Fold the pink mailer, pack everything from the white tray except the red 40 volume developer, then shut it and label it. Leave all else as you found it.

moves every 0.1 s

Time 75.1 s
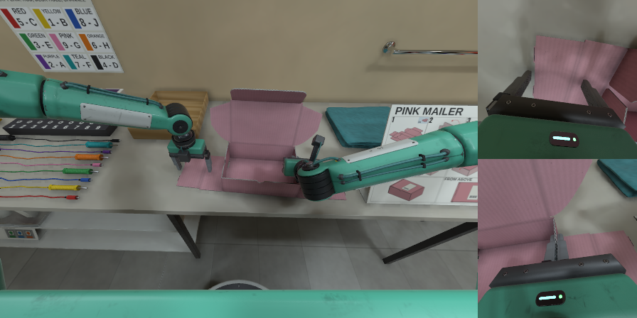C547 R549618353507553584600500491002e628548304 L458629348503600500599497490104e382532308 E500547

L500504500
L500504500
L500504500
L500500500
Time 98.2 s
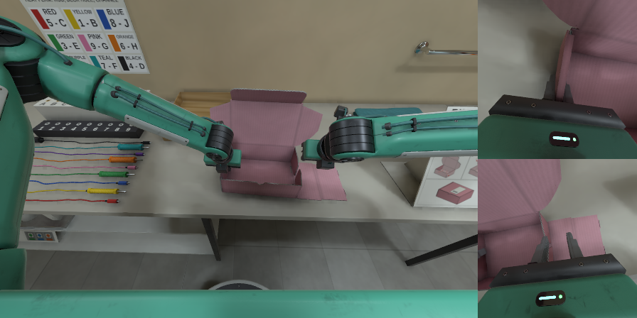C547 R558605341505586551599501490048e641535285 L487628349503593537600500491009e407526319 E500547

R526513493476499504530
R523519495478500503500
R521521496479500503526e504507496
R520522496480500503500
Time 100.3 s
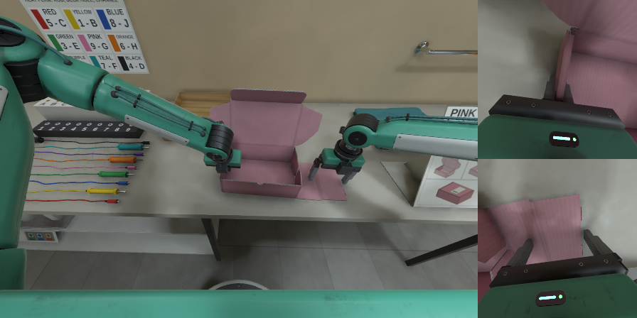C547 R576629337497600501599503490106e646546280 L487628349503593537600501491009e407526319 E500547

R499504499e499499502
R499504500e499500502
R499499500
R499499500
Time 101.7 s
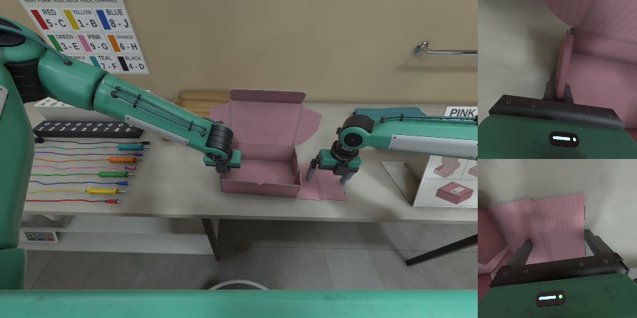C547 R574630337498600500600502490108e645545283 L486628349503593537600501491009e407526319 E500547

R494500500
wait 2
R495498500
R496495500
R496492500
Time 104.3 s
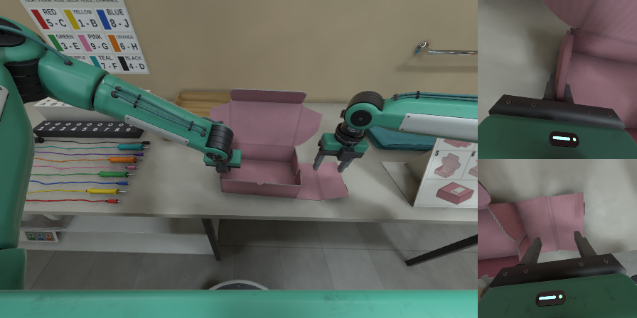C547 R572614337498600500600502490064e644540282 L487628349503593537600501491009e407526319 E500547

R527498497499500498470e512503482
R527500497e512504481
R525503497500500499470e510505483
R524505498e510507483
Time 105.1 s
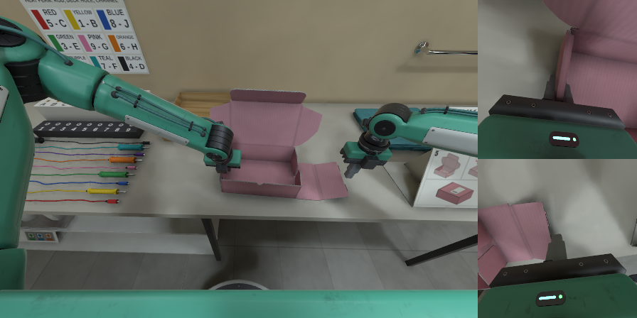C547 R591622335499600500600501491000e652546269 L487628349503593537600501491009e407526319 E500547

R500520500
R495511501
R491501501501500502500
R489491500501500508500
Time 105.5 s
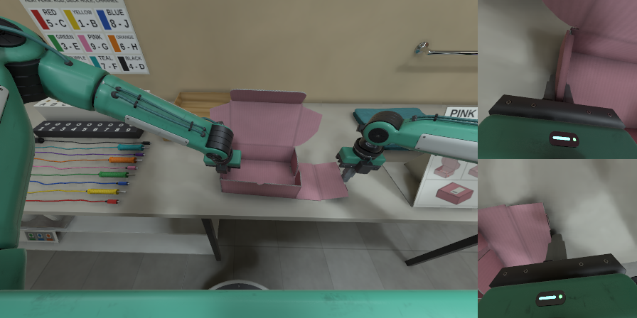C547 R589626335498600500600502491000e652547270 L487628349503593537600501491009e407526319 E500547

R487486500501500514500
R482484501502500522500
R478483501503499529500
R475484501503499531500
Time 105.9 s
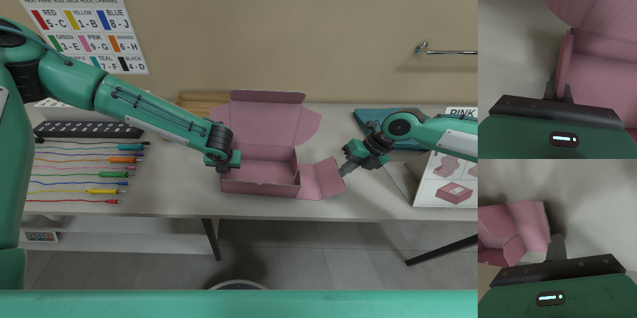C547 R582619336464593503593536492000e655551262 L486628349503593537600501491009e407526319 E500547

R474484502503500530514
R475486502502500528510
R479489502502500525532e503506491
R481494502502500521500
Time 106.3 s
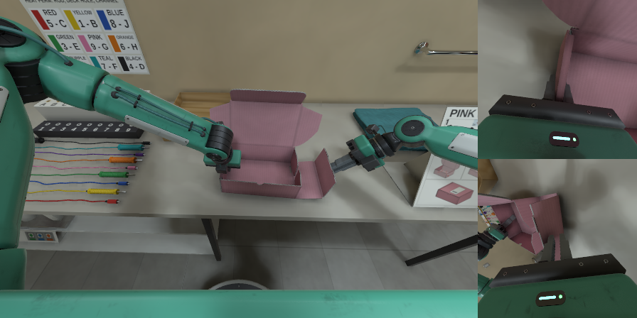C547 R573614337435576506575566493011e657555256 L487628349503593537600501490009e407526319 E500547

R480498502502500517540
R478501502502501513525
R476501503503502510528
R472499504504504507500
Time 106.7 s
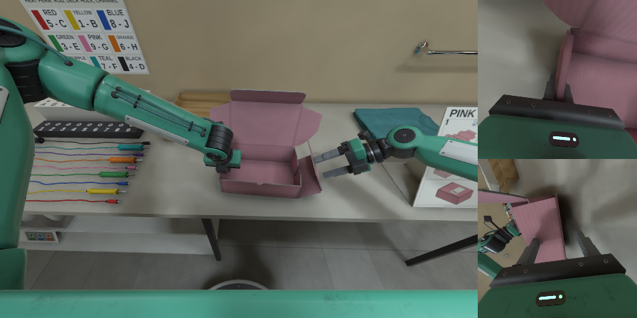C547 R564614338420559510559580495079e657558258 L487628349503593537600501491009e407526319 E500547

R470498505504505503505
R472497505504507498500
R475496506505507494491e495488514
R477496505505507491500
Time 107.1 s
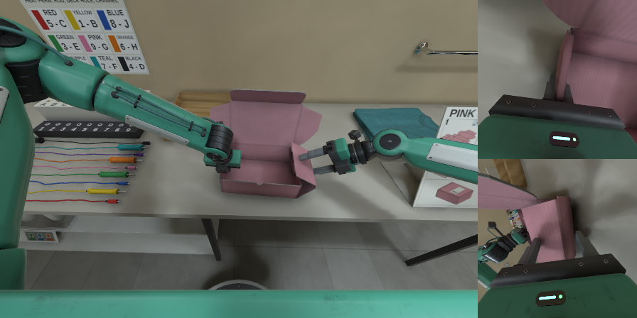C547 R553613341424561522561579494074e656556262 L487628349503593537600501491009e407526319 E500547

R479496505505507488490
R482498505505507486500e488478523
R485499505505506484489e488481524
R488502504504505484500
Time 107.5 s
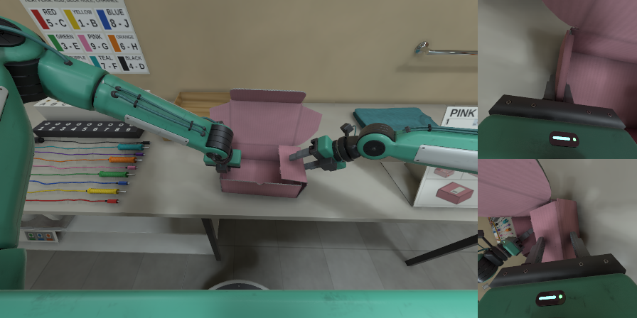C547 R546612342438572532574567494054e652547271 L487628349503593537600501491009e407526319 E500547

R491502504504505485500
R495502503
R498501502501501497500
hold
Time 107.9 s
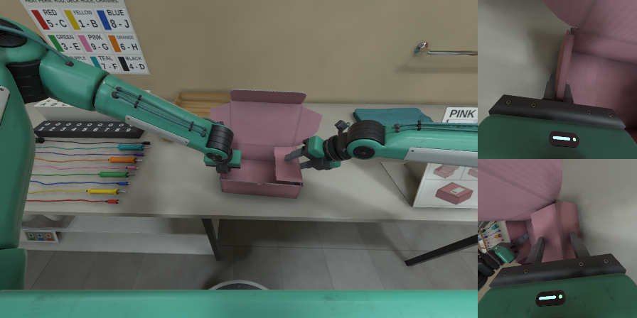C547 R544612343449578537582557493053e648543277 L487628349503593537600501491009e408526319 E500547

R500501500
R500502500500501498500
R499504501500501493500
R499506502501502487497
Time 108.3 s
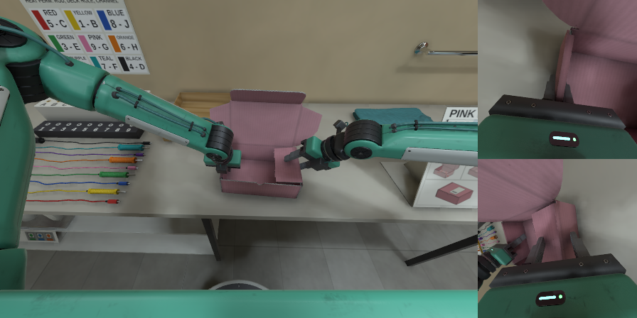C547 R544613343452580537584554492053e647542279 L487628349503593537600501491009e407526319 E500547

R499509503502503481500
R499512503503503477497e469479536
R500513503503502475500
R501513502502502475496
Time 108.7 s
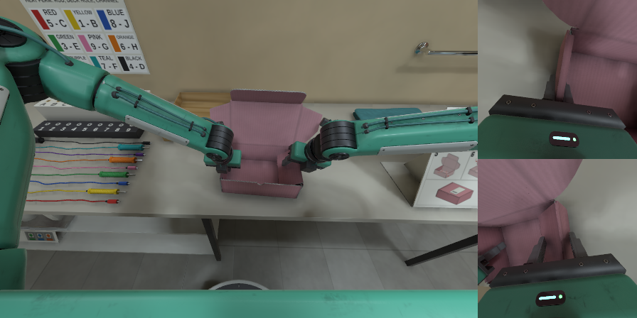C547 R544617345479589542596527491048e636535291 L487628349503593537600501491009e408526319 E500547

R503514501500501478500
R504516500499500483492
R506514499499500489500e486504515
R507510499500500494473
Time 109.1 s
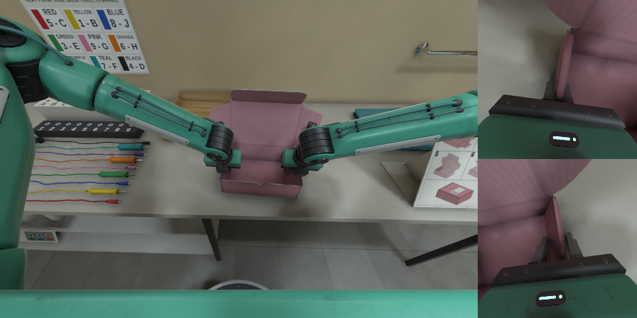C547 R545623345502591542600502490037e625532302 L487628349503593537600500491009e408526319 E500547

R508504498
R506499499500500499500
R503498499
L499509500
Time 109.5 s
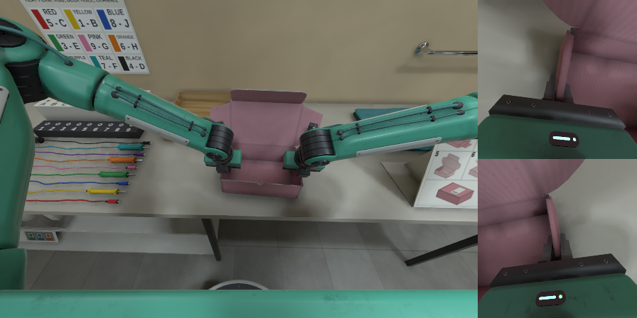C547 R547624344504591542600500490013e626533301 L487628348504593537600500490009e408526318 E500547

R502499500499500500497
R502499500499500500497
hold
hold
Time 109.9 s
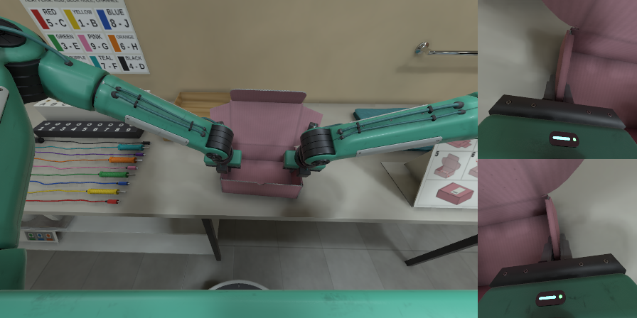C547 R548624344504591541600500490011e626533301 L487628348504593537600500490009e408526318 E500547

hold
hold
hold
hold
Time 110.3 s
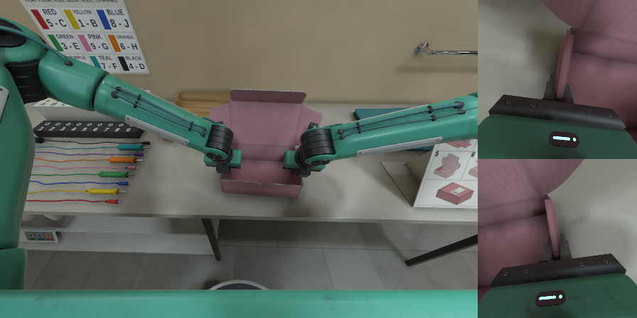C547 R548624344504591541600500490010e626533301 L487628348504593537600500490009e408526318 E500547

hold
hold
hold
hold
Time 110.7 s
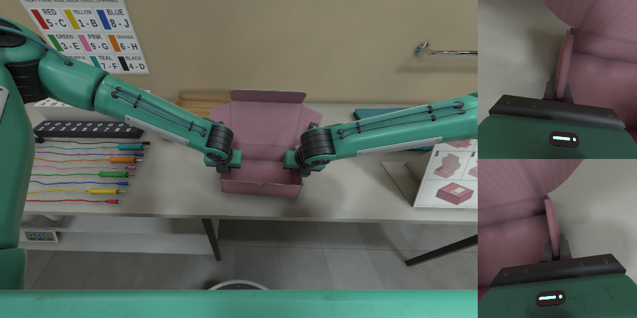C547 R548624344504591541600500490010e626533301 L487628348504593537600500490009e408526318 E500547

hold
R500505500 L499508500502500500517
R499512500e502514504 L499506500
R499514500500499500500e502519504 L499500499
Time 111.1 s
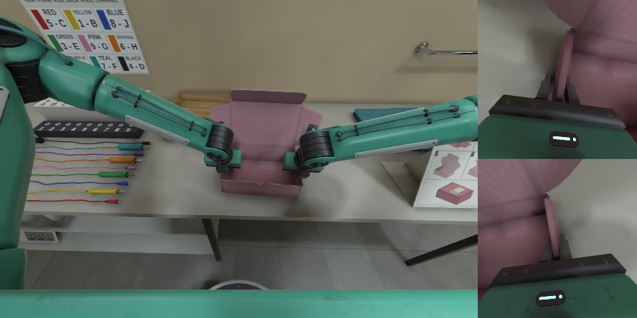C547 R548625344505591542600499490010e626535302 L487628348503593536600500491026e408526319 E500547

R499514500e504519503 L499491497500500500500
R499514500 L499477493498500500500
R499516500 L499463492497500500500
R500516500 L496458491495500500500e487477485
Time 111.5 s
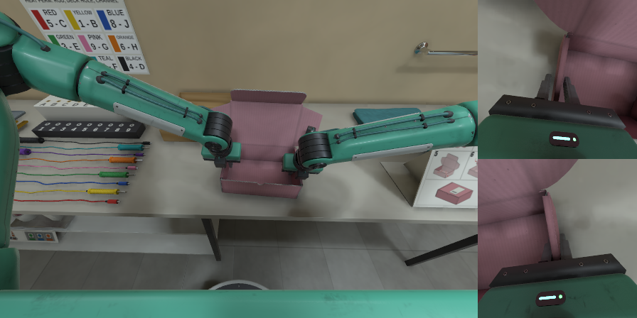C547 R547627345505591541600499490011e627539302 L487620346503594534600500491026e405521316 E500547

L491458493493500500507e483479483
L479462496491500501500
L466468499490500501507
L454476502489500501500
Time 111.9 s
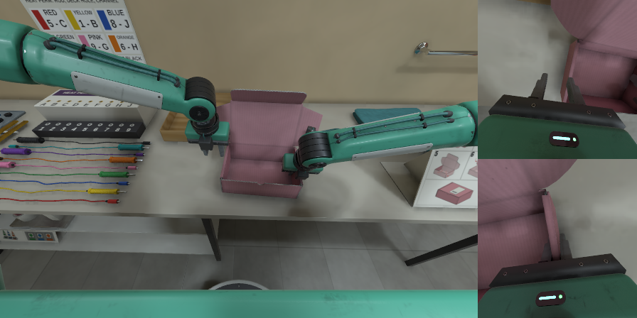C547 R548628344504592540600499490011e627539302 L478604344502597522600500491040e394515308 E500547

L446483505489500501507e457506477
L445491506489500501500e462509478
L449496505490500501503e468511481
L461499504492500501500
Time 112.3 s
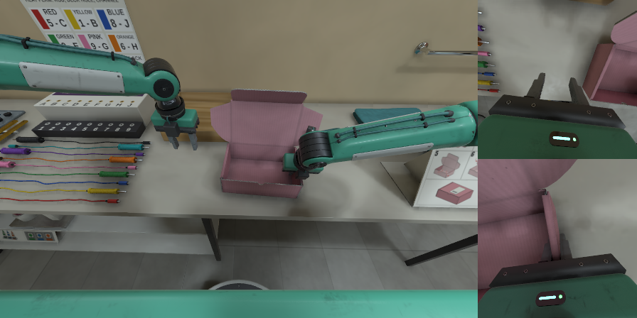C547 R548627344504592540600499490011e627539302 L456599346501600507600499491050e378518298 E500547

L474499503495500501500
L488501501497500501500
L496500501
hold
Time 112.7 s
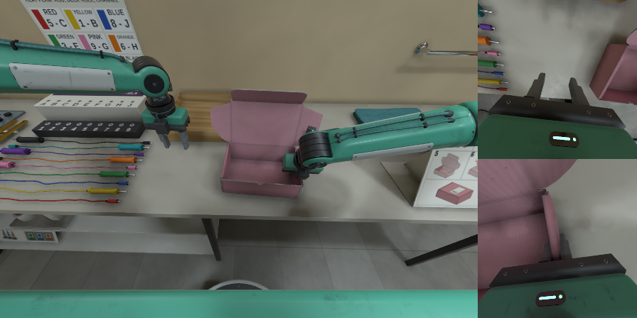C547 R548628344504592540600499490011e627539302 L449598347501600502600500491050e373520296 E500547

hold
hold
R500515501
R499516501
R499517501
R500518501
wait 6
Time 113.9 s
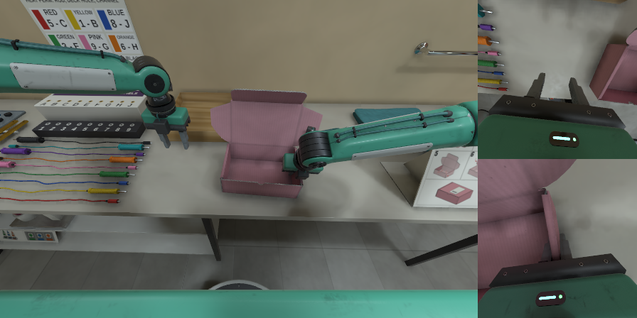C547 R548628345504592539600499491011e627539303 L449598347500600502600500491050e374520297 E500547

hold
hold
hold
hold
hold
R500518502
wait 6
R500517502
hold
hold
R500518502
hold
hold
hold
hold
hold
R500517502
hold
R500518502
hold
hold
hold
hold
hold
R500517502
hold
R500518502
hold
hold
hold
hold
hold
R500517502
hold
hold
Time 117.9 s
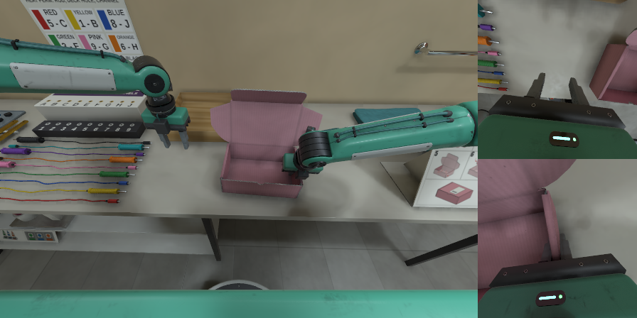C547 R548628345504592539600499491011e627539303 L449598347500600502600500491050e374520296 E500547

R501510500505499500500
R502503498507499500495
R502502498507499500495
R502503498507500500495
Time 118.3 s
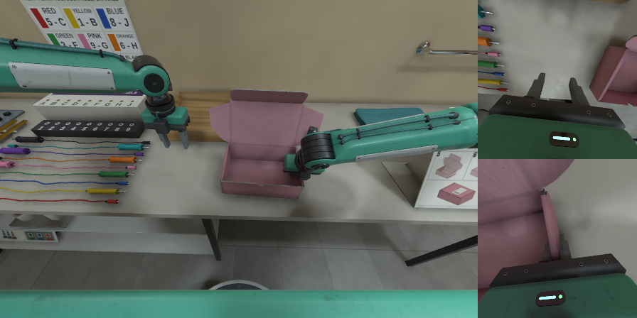C548 R548627343503591541600500491009e629539300 L449598346500600502600500491050e374520295 E500547

R501504499505500500495
R501505499
hold
hold
R502508499
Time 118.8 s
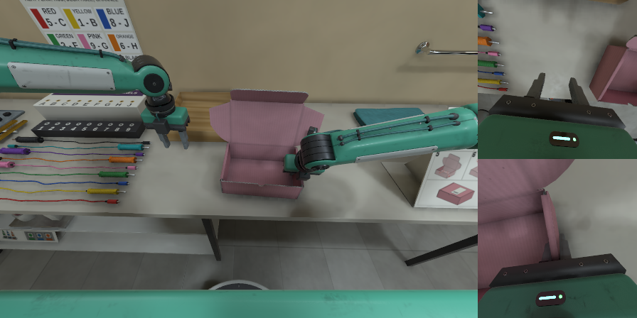C547 R548627343504591542600500491009e629539301 L449598346500600502600500491050e374520295 E500547

R502511498504499500509
R502514498
R502517499
hold
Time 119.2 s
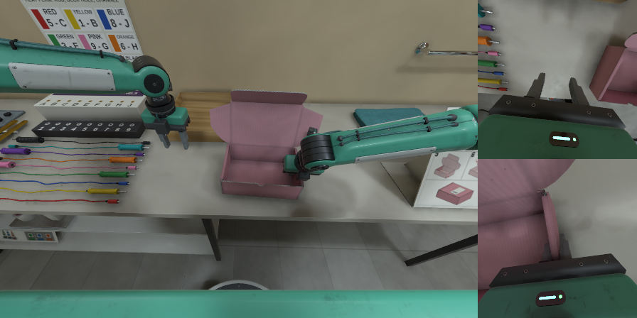C547 R548628344503591541600501491010e629540301 L449598346501600502600500491050e374520296 E500547

hold
R503516499
L501500500
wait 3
R502517499
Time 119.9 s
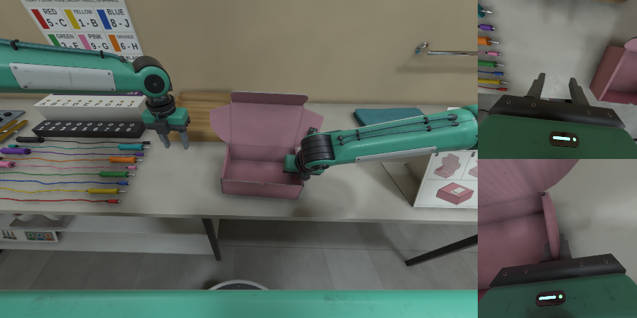C547 R548628344503591541600501491010e629540301 L450599346501600502600500491050e374520296 E500547

hold
R502517499505500499500
hold
hold
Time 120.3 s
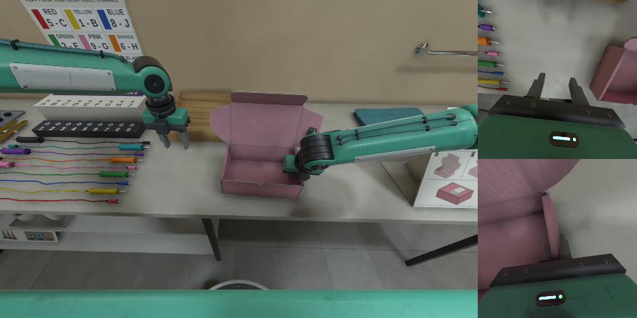C547 R548628344504591541600500491010e629540301 L450599347501600502600500491050e374520296 E500547

hold
hold
R503509498505500500514
R503501497506500500509
R502493496507500499500
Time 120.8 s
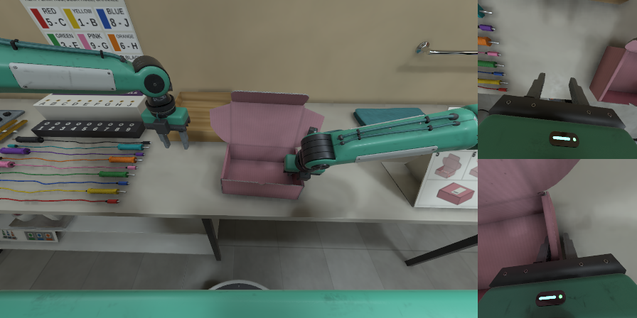C547 R548627343503591540600500491024e629540300 L450599346500600502600500491050e374520295 E500547

R501487494510500499500
R500484488517500498500
R499484481523500498500e500504502
R498490482521500499500e496506506
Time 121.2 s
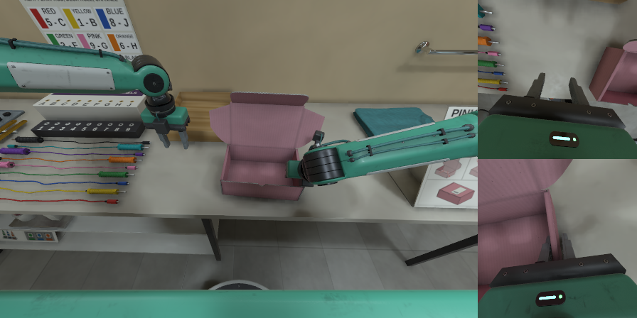C547 R548622339506583555600499491019e630540299 L449598346500600502600500491050e373520295 E500547

R498496488514500499481
R499499495507500499500
hold
hold
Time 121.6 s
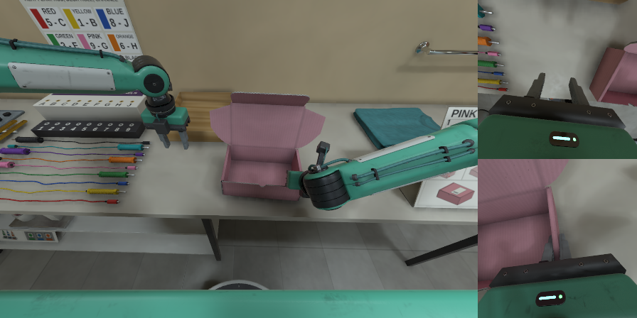C547 R548620335506572569600500491009e628542301 L449598346500600502600500491050e373520295 E500547

hold
R500497499 L499499498500499500500
R500494499 L499498498500499500503
R502489499 L498498497500498501500
R506486500 L498498497500498501503
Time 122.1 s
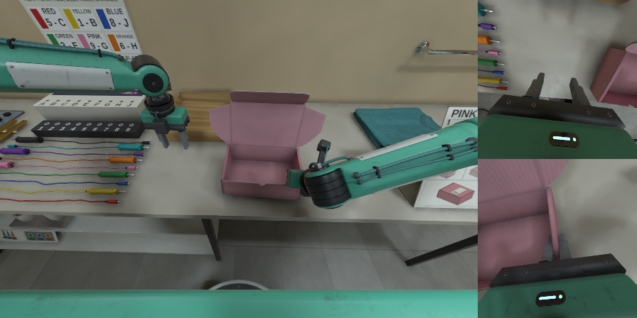C548 R548618335507572569600499491009e629541300 L449598346500600502600500493053e373520295 E500547

R514486502500499501500 L499497497500498500500
R522487504501498501500 L499497497499498500500
R532491507501498501500e539512456 L498497497499498500500
R539495509501497501500e541518447 L498498497500498500503
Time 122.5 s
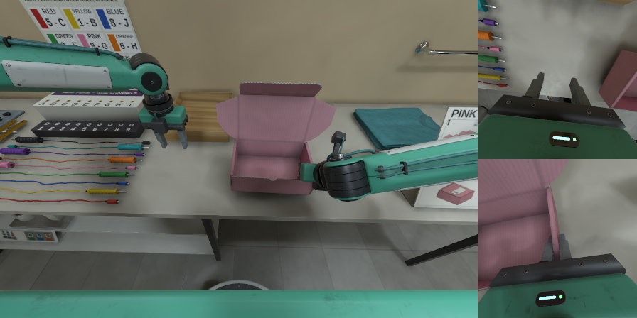C547 R557613337505572569600500494009e641541287 L448597345500600501600500495054e373519294 E500547

R544497510500497501500e539523441 L498498497500498500500
R544497510501497500500e533524442 L498497497500498500500
R539498509501497500500e525520449 L498497497500498500500
R533499507501498500500 L498498497499498500503
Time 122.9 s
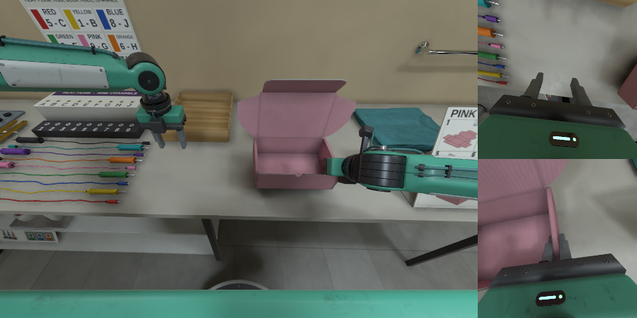C547 R575613341501572569600500499009e655550264 L447596344500600501600500498057e372519293 E500547

R523499505500499500500 L497498498
R515499504500499500500 L498498498500499500500
R507498501
L499499499500499500500
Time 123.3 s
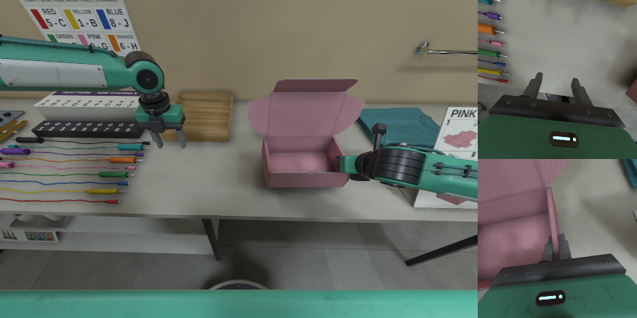C547 R582613343500573569600500500009e658553255 L447596344500600500600500500060e371519293 E500547

hold
hold
hold
hold
L499499498
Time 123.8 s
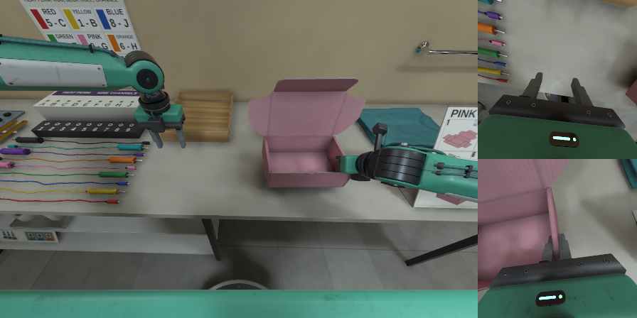C547 R582613343500572569600500500009e658553255 L447596344500600500600500501060e371519293 E500547

hold
L499499498
hold
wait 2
R499497499 L500498499
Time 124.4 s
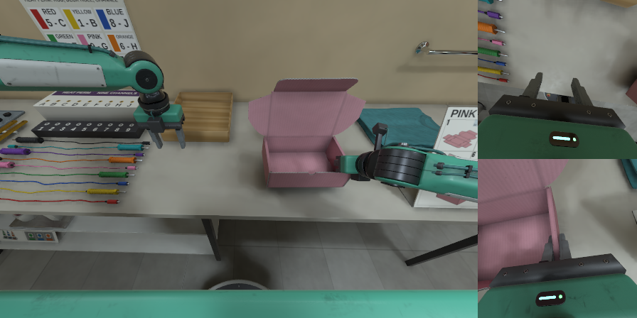C547 R582613343500572569600500500009e658553255 L447595343500600500600500501060e371519292 E500547

R499493499e500494501 L500494499e502493501
R499487499e500487501 L499488499e502487501
R500481498e500481501 L499482499e501482501
R500476498e500479500 L499477498e501480501
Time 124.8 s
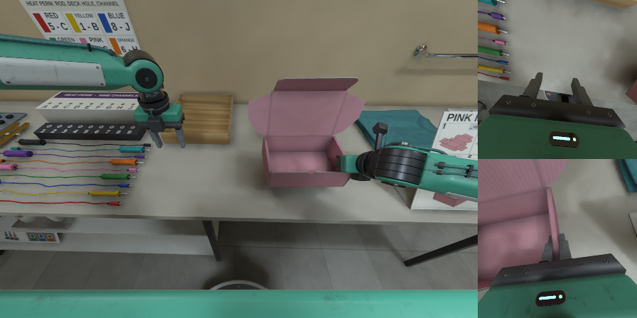C547 R582612343500572569600500500009e658552255 L447595343500600500600500501060e371518292 E500547

R499473499e500478500 L500473499e501478501
R499474499e500478501 L500474499e501478501
R499476499e500478501 L499477499e501479501
R500478499e500479501 L499479499e501480501
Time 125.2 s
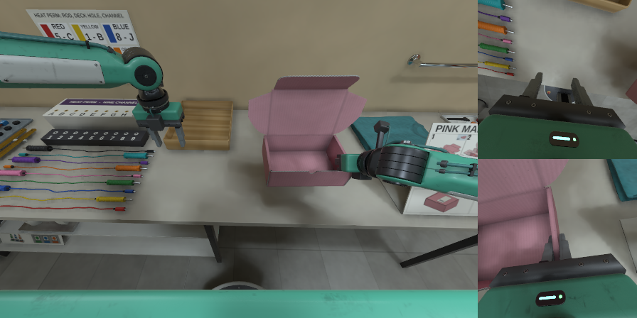C547 R582611343500572569600500500009e658552254 L447594343500600500600500501060e371518292 E500547

R499479499e500479501 L499480499e501481502
R499478499e500479501 L499479499e501480502
R499478499e500478502 L499478499e501479502
R500476499e500477501 L500477498e501478501
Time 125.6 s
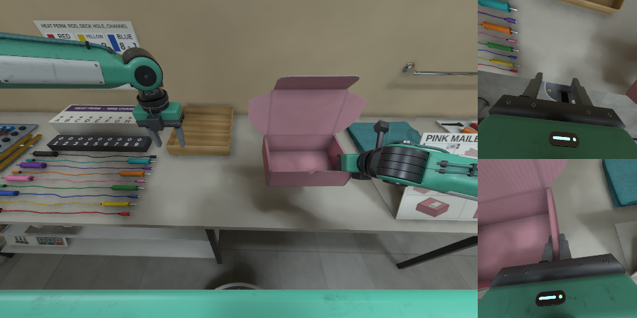C547 R582611343500572569600500500009e658553254 L447594343500600500600500501060e371518292 E500547

R500477499e500477501 L500477498e501479501
R499478499e500479501 L499479499e501480502
R499477499e500478502 L499478499e501479502
R499475499e500476501 L499476499e501477501
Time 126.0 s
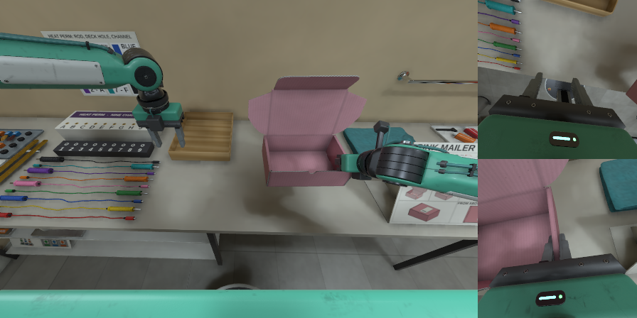C547 R582611343500572569600500500009e658551254 L447594343500600500600500501060e371517292 E500547

R499476499e500477501 L500476499e502478501
R499479499e500480501 L500480499e502480502
R500484499e499481502 L499484499e501482503
R500490499e499485503 L499490499e501487503
